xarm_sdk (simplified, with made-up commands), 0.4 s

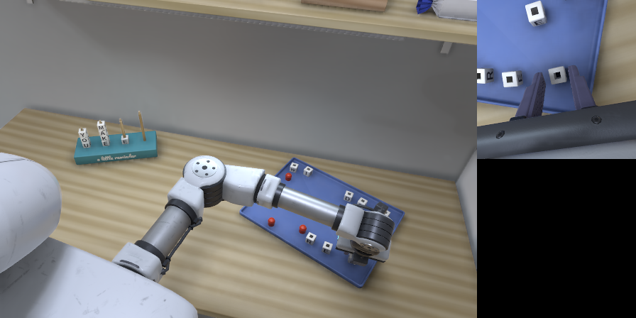R 710 -378 47, 40 2 -91, 5 -100 0, 32. Base. Camera 91 -289 867, 69 26 -68, 36 -93 2
arm.set_servo_cartesian([710.1, -378.0, 46.5, -179.7, -23.9, 2.5])
arm.set_gripper_position(246)
base.move(0.0, 0.0, 0.0)

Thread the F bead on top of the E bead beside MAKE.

arm.set_servo_cartesian([709.8, -377.6, 25.2, -179.8, -23.9, 2.5])
